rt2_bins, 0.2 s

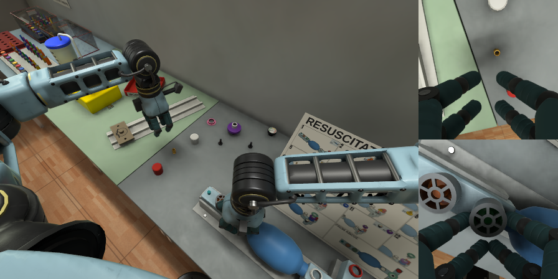R 293 36 77, 2 1 -100, 26 -97 0, 30, tips 18 -23 129, 19 23 129, -19 7 131, -19 -7 131. L 444 348 130, -1 0 -100, -52 -85 1, 15, tips 19 16 131, 19 -15 131, -19 -16 131, -19 16 131. Base. Camera 121 34 585, 58 26 -77, 42 -91 0

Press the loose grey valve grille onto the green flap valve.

0 128 128 131 128 128 128 150 128 120 129 128 136 129 128 139 128 128 117 128 128 128 128 128 128 128 220 128 128 128 128 128 128 128 128 128 128 128 128 128 128 128
